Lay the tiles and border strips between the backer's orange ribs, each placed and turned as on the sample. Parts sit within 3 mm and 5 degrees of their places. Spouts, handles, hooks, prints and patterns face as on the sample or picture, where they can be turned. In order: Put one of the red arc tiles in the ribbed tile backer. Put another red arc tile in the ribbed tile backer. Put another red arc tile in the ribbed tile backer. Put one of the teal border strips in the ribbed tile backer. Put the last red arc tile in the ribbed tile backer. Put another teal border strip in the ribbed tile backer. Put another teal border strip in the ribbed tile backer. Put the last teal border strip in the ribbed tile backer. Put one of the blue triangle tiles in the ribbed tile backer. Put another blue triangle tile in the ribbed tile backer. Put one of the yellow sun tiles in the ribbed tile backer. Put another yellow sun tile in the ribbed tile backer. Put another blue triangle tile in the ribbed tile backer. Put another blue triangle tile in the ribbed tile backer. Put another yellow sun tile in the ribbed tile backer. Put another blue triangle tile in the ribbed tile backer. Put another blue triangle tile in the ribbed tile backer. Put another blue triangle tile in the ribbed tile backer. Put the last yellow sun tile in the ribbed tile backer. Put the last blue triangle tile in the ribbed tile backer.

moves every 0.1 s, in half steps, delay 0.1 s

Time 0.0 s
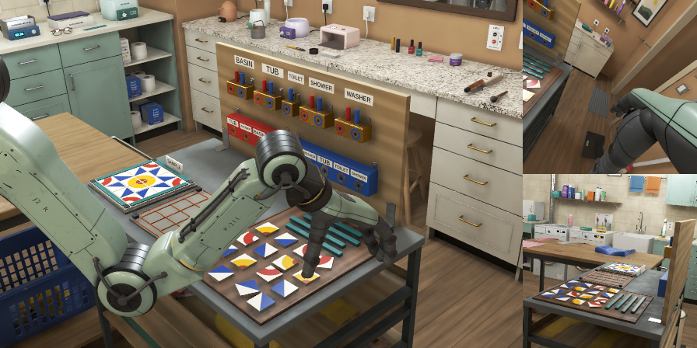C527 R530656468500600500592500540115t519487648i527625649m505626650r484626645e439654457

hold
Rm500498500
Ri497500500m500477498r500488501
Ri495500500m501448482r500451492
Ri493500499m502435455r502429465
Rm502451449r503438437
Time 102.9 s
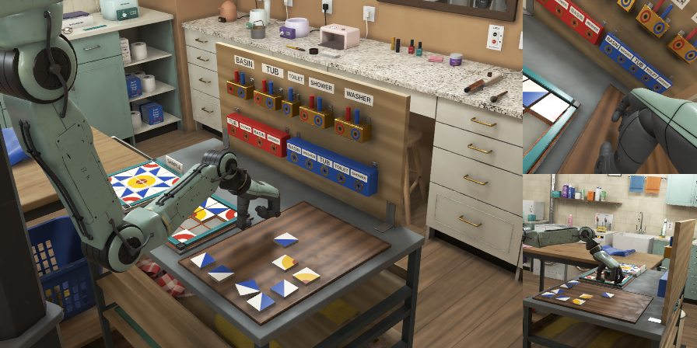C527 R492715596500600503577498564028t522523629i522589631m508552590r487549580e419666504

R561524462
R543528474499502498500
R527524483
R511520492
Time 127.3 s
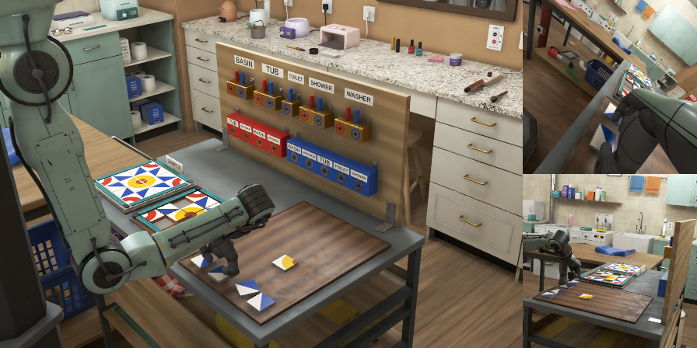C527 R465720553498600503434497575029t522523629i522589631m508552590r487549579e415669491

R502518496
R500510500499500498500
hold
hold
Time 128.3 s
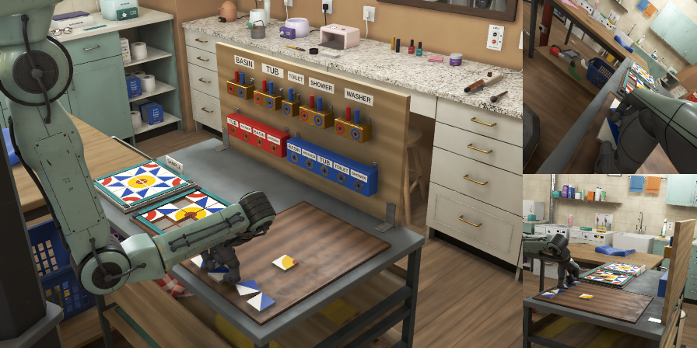C527 R466723552499600502434498575025t522525629i522587631m508552590r487549579e415669491

Rt500502499i500497499m500500499
Rt500504498i500496498m500500497r500500497
R500498500m500500496r500500496
R500492500t501505498i501495498m500500496
R500484500t501506498i501494498m500500496r500500497
R497478502i501493498m500500496r500501497
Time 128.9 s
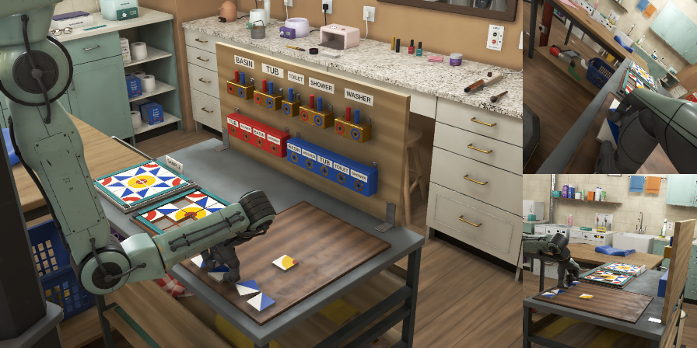C527 R466722552499600502434498575024t522526629i522587631m508552586r487549576e415669491

R489472515
R476472532t500507498i501492497m500500497r500501497
R462478557498500501500m500500497r500501497
R447484574t500508498i502491497m500500497r500501497
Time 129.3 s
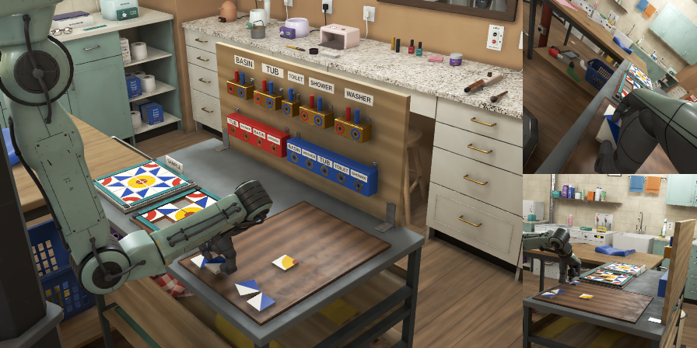C527 R463717555499600502434498575024t523526629i522587631m508552582r487550573e415669491

R440490584t500509498m500501497r500501497
R436496589501498502500
R436500589
R434500591500500503500m500501498r500501499
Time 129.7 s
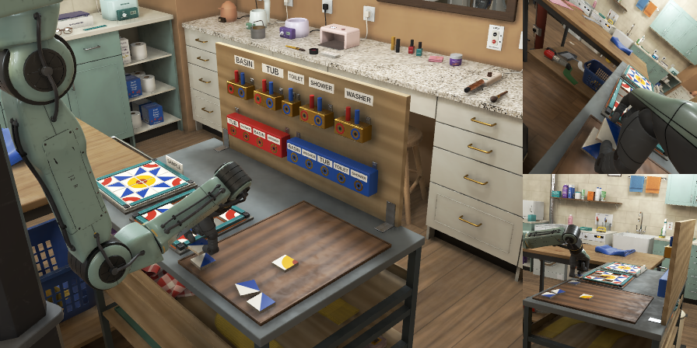C527 R451714573498600500433499575025t523526629i523586631m508553578r487551569e414668494

R434500591
R434500591502500503500
R437500591502498503500
R437500588
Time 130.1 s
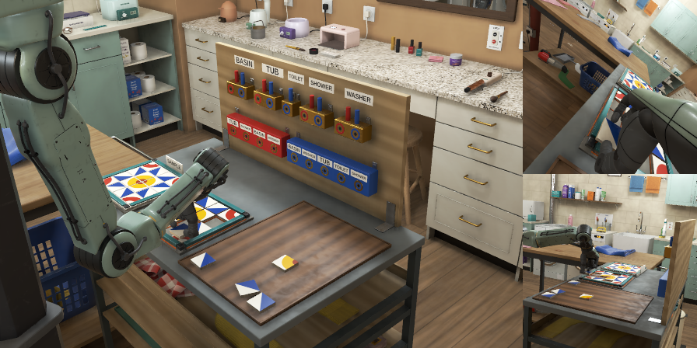C527 R436715593497600499433499574025t523526629i523586631m508554576r487552568e416667502

R443502579
R451506566501500502500
R466512549
R479518532
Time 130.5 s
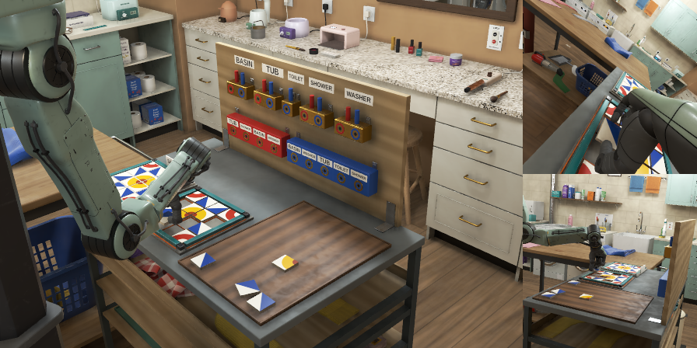C527 R424715610496600498432499574025t523526629i523586631m508554576r487552568e417665513

R490516514
R498510504
hold
hold
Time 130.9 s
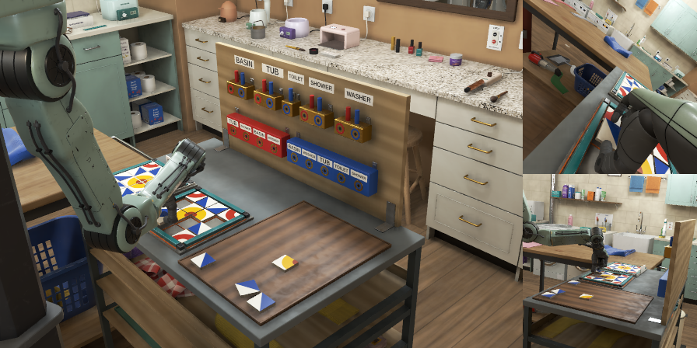C527 R421718614496600499432498574025t523526629i523586631m508554576r487552568e417664516

R500500500501500502500
hold
hold
hold
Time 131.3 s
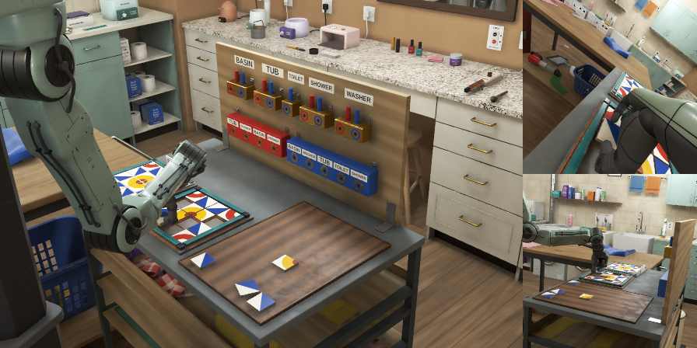C527 R421719614495600499432497574025t523526629i523586631m508554576r487552568e417664516

R500510500498502501500
R500518500
R500514500498500501500
R500506500
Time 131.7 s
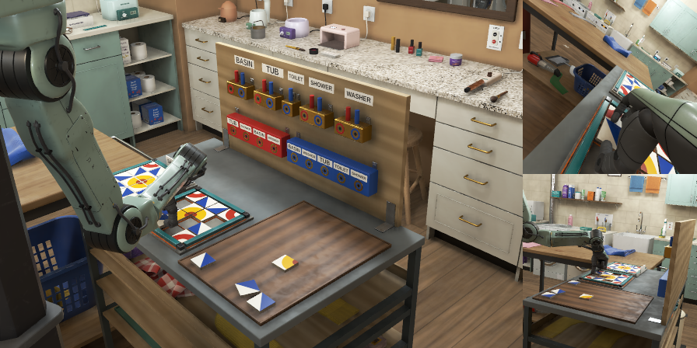C527 R421721614495600498433498574025t523526629i523586631m508554576r487552568e417664516

R500502500
hold
hold
R500498500t500505499i500495499
Rt500499500i500499500
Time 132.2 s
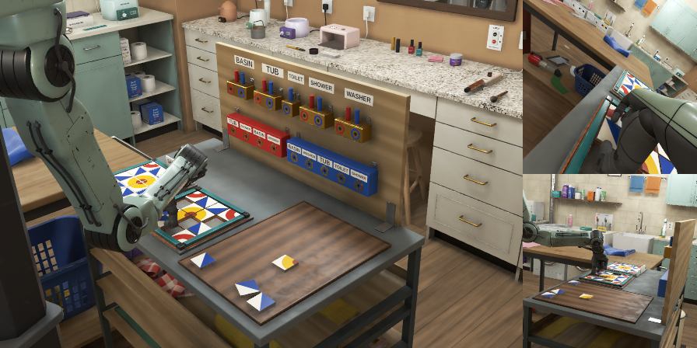C527 R421722614494600498433498574025t523526629i523586631m508554576r487552568e417664516

R500498500i500501500
R500498500t500499500
R500492500t500499500i500502500m500500501r500500501
R500486497t499498500i499503500m500499506r500498505
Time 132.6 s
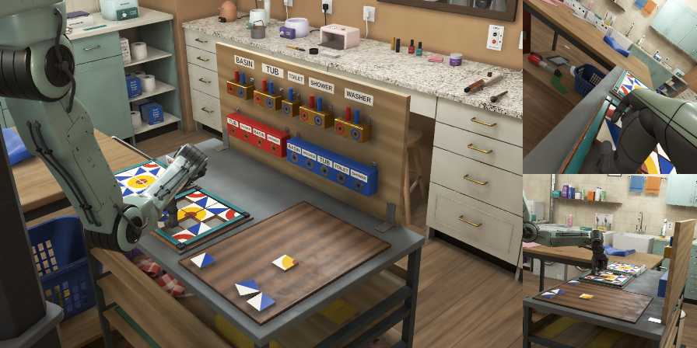C527 R421721614494600498433498574027t523525629i523587631m508554576r487552568e417664516

R511482485500504500500m500500507r500499506
R525480470500506500500m500500507r500499506
R542478448500508500500t500500499m500500507r500499506
R555480429499510498500m500499506r500498505
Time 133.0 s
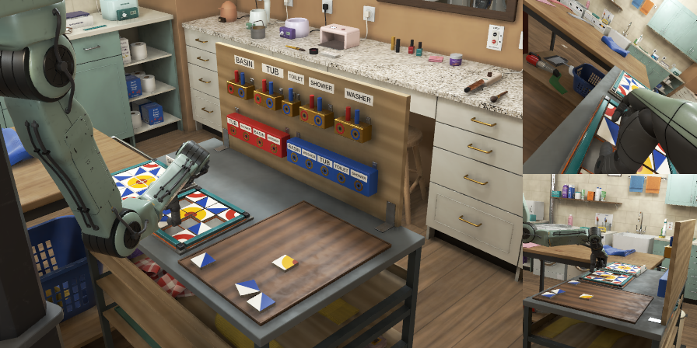C527 R425717610494600499435497576029t522523629i522590631m508554584r487550575e417665513

R563488419500512497500r500498504
R566496417500514497500m499499502r500499502
R567502414499514498500
R568502416499512498500m500500501
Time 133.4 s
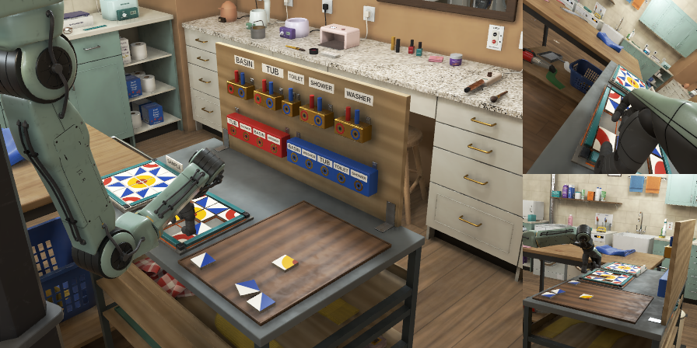C527 R439714592496600500443497582028t522523628i522590631m508552589r487548579e415668501

R569502414499512498500
R569502414498514497500
R567502414498514497500
R568500416499512498500
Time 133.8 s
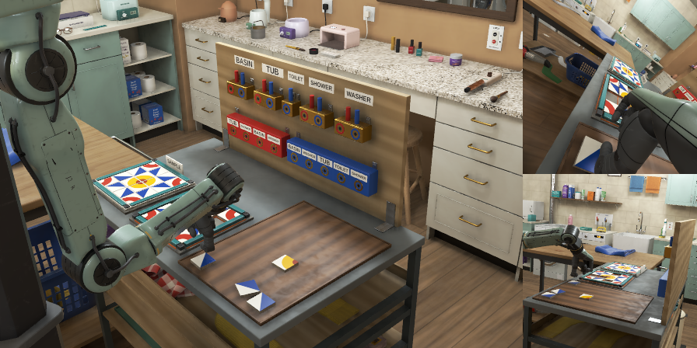C527 R453715573497600501452497588028t522523628i522590631m508552590r487548579e412669492

R568500416499512498500
R569500414498514497500
R569502414498514497500
R568504416499512498500
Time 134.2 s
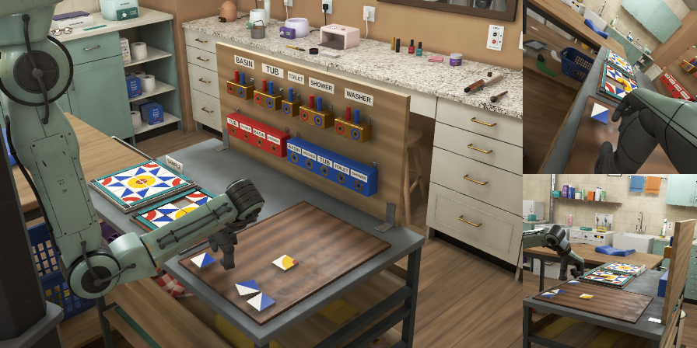C527 R468714555498600502461497592028t522523628i522590631m508552590r487548579e410669488

R561514423499512498500
R551526437498510497500
R539528455498508497500
R526526472
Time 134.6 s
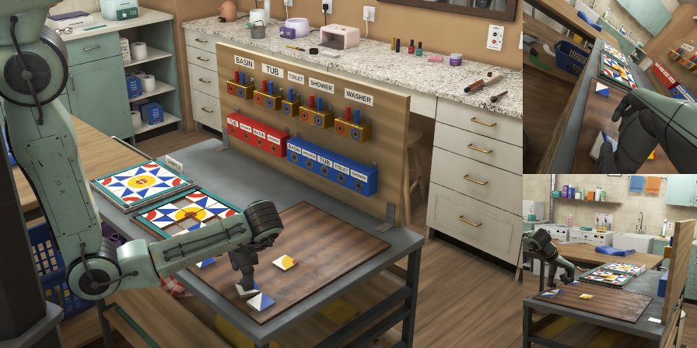C527 R480718539499600503469497595028t522523628i522590631m508552590r487548579e413669487

R512522486
R502518496
R500510500
R500504500
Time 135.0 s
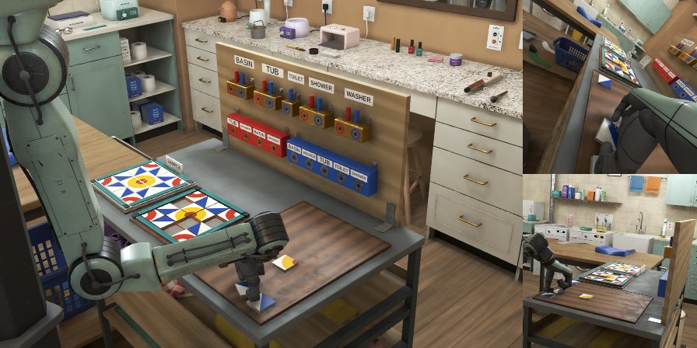C527 R483723536499600502470498595028t522523628i522590631m508552590r487548579e414669487

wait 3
R499502498t500503501i500497500
Rt500505501i500496500
hold
R498504501t500504500i501495500
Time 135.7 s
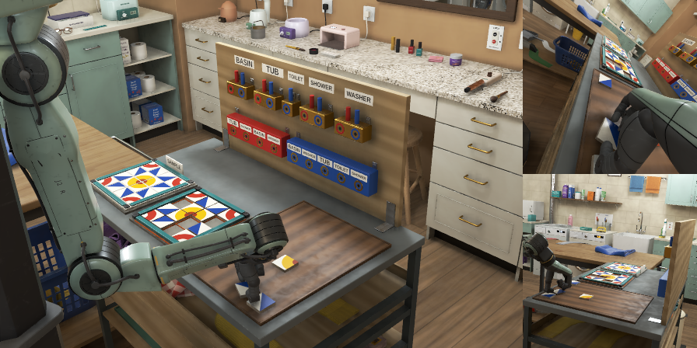C527 R483723536500600502470498595025t522526629i522587631m508552590r487548579e414669487

Rt500501499i500497499
R498502501t500504498i501494498m500500497r500501497
R500500500t501507498i501492497m500499496r500500496
R500494500t501508498
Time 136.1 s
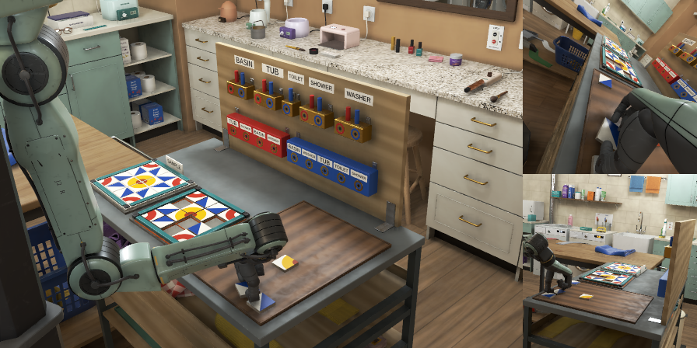C527 R482723536500600502470498595025t522526629i522587631m508553588r487549578e414669487

R500484500t501509498i501491497m500500496r500500497
R500476503500502500500m500500496r500500497
R492474516500506500500m500500496r500500497
R483474534501510502500m500500496r500501497
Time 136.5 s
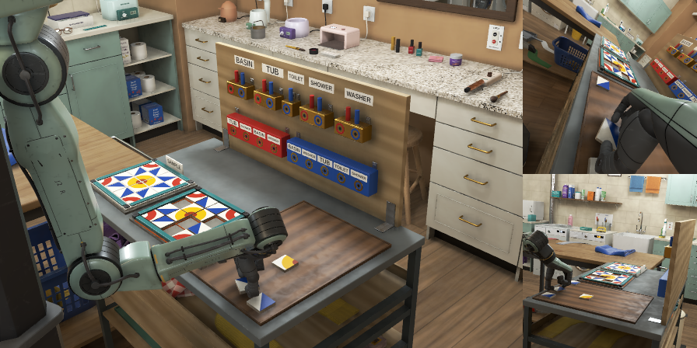C527 R482719537500600502471498596024t522526629i522586631m508552583r487549574e414669487

R472476557501516502500m500500496r500501497
R464482574500524500500
R458492586500528500500m500501497r500501497
R455496593503528500500
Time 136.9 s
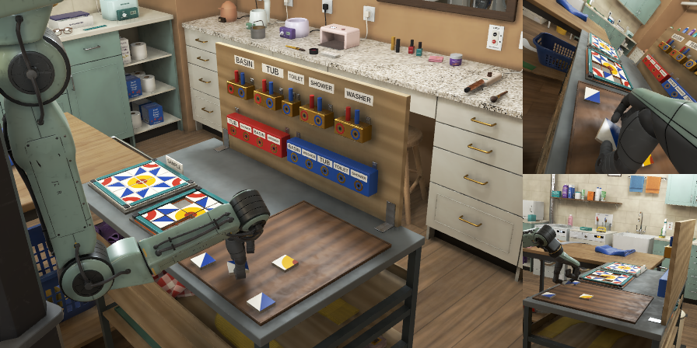C527 R476715550499600501485499599024t522526629i522586631m508552579r487550570e409669487

R452498592503528500500
R455500593503530500500m500501498r500501498
R455500593506530501500
R454500594506528501500
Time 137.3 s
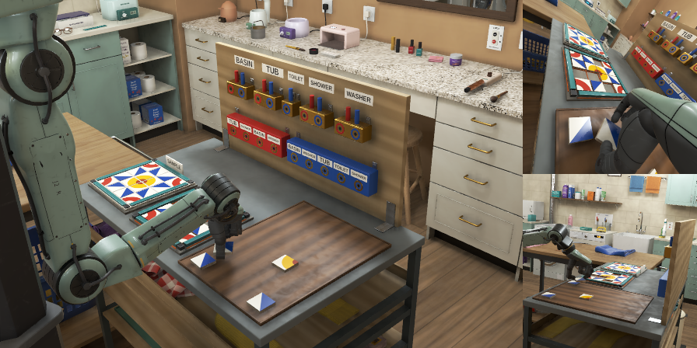C527 R466715571499600502507499600025t522526629i522586631m508554576r487551568e404669485

R454500594503528500500
R454500594503528500500
R455500593503528500500
R454498594503530500500
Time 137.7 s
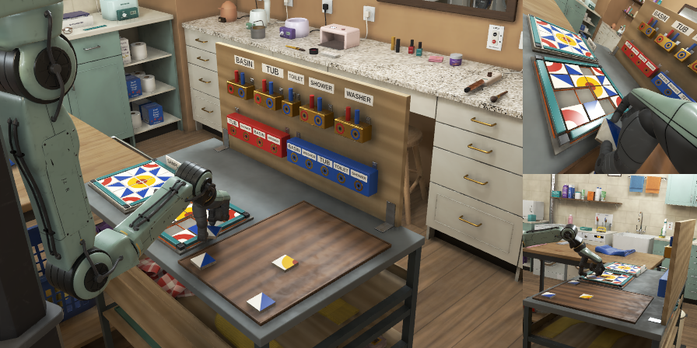C527 R456715591499600503528498596025t522526629i522586631m508554575r487551567e406669487

R454500594503530500500
R454500594503528500500
R456498594501528502500
R455498593501528502500
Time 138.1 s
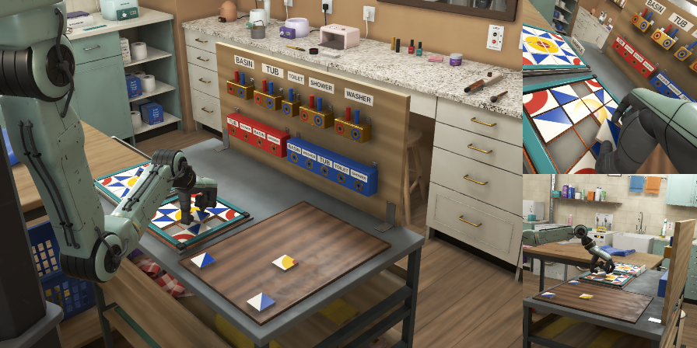C527 R446715612499600503548497587025t522526629i522586631m508554575r487551567e409668498

R454500594501528502500
R456500590501528502500
R462500581503526500500
R467504567503522500500
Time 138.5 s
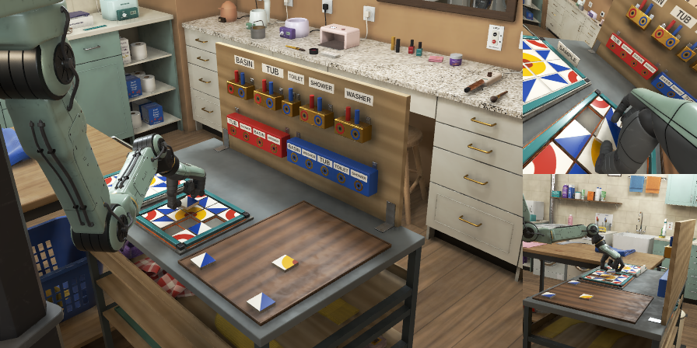C527 R436715632499600504566498575025t522526629i522586631m508554575r487551567e409664516

R475512547501514502500
R485516530500508500500
R493514515500504500500
R498508504
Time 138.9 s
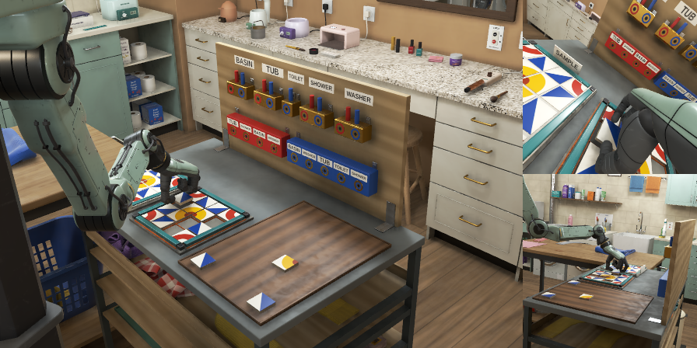C527 R432718641499600504573498568025t522526629i522586631m508554575r487551567e408659529

hold
R502502499
hold
hold
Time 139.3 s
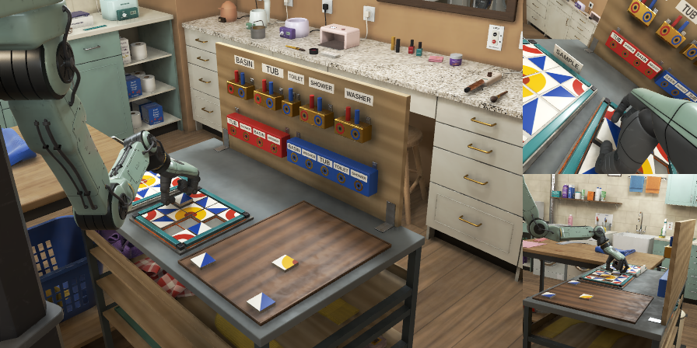C527 R432719642499600504573498568025t522526629i522586631m508554575r487551567e408659529

hold
R500508500
R500516500
R500514500
R500508500
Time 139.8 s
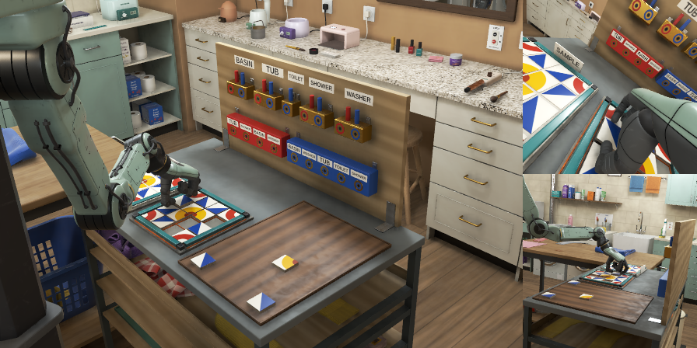C527 R432721642499600504573498568025t522526629i522586631m508554575r487551567e408659530

hold
hold
R500500500t500505499i501495499
Rt499500500i500499500
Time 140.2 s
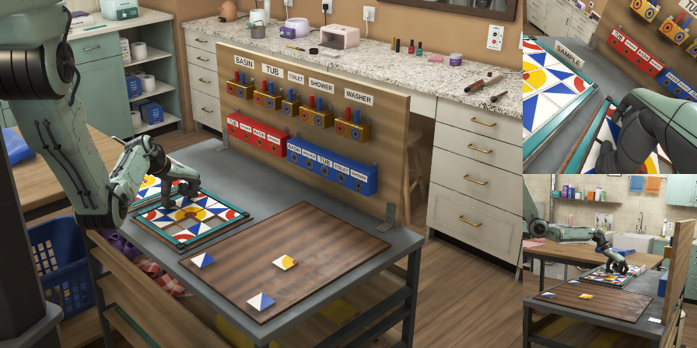C527 R432722642499600504573498568025t522526629i522586631m508554575r487551567e408659530

Rt500499500i500501500
R500498500
R500492500t500498500i500502500
R500486497t500497500i500503500m500499503r500499503
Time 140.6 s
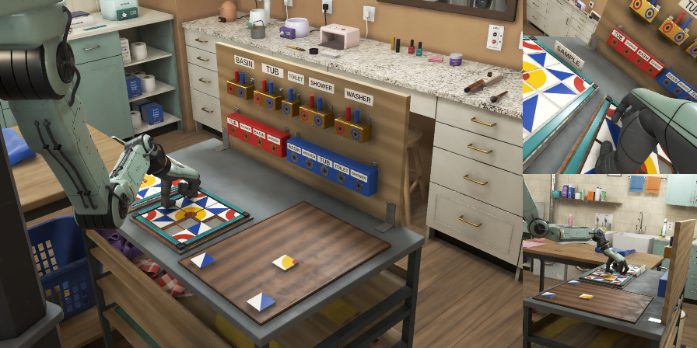C527 R432721642499600504573498568026t522525629i522587631m508554575r487551567e408659530

R507482483500506500500t500498500m500498508r500498506
R517480466500514500500m500499510r500499508
R530478442500522500500i500500499m500499509r500499507
R539480424498530501500m500500506r500499506
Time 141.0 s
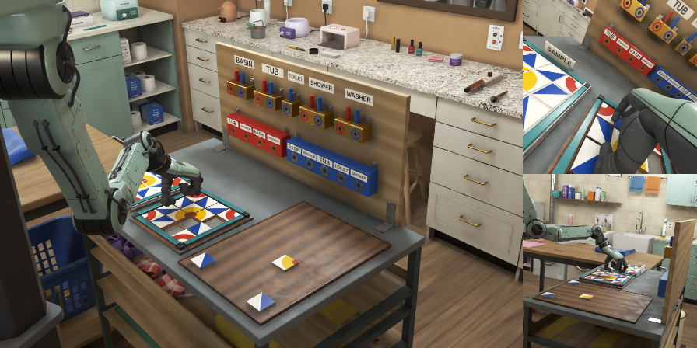C527 R434717636499600505578498562029t522523629i522590631m508552584r487550574e408660526

R544488410497536500500m500500504r500499505
R548496405497538500500
R548502405496538501500
R548502405496538501500
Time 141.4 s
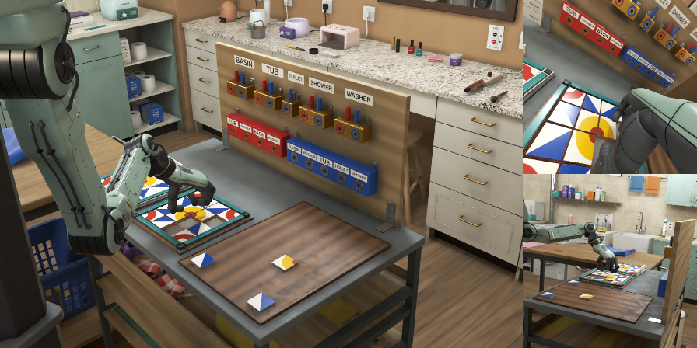C527 R444715617500600504592499540029t522523629i522589630m508552589r487548579e408665514

R548502405497538500500
R550502404497538500500
R550500404496536498500
R550500404496538498500
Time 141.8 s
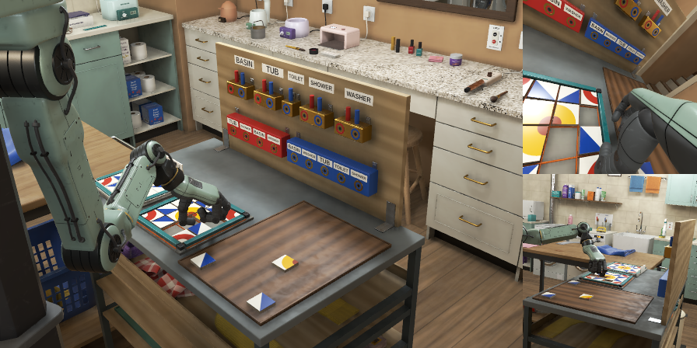C527 R455715596500600503599499512029t522523629i522589630m508552589r487549580e408668503

R548502405497538500500
R548502405497538500500
R548502405496538501500
R548500405496538501500
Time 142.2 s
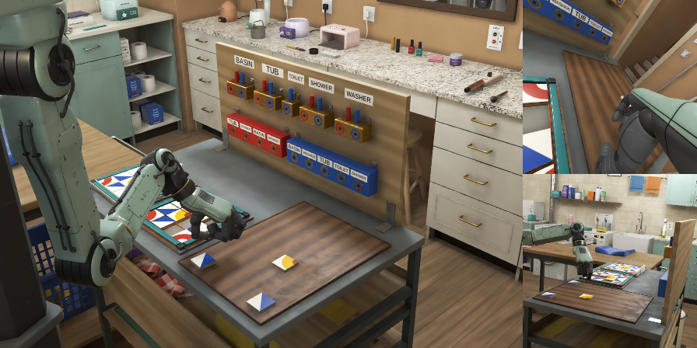C527 R465715575501600502599500484029t522523629i522589630m508552589r487549580e407669494

R548500405496538498500
R550502404496538498500
R550502404497538500500
R548500405497538500500
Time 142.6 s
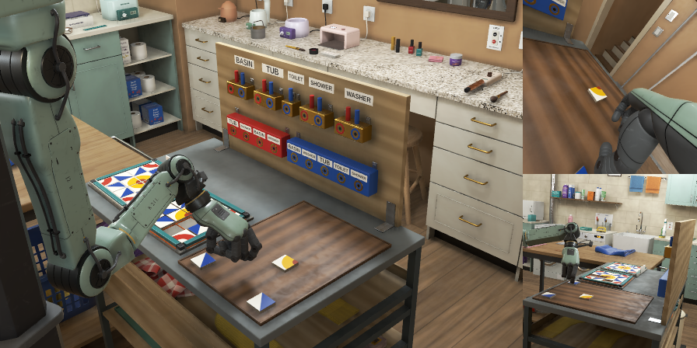C527 R476715554501600500590500457029t522523629i522589630m508552589r487549580e406669488

R548500405496538498500
R549504407498536497500
R543514416499532498500
R535524429497528500500
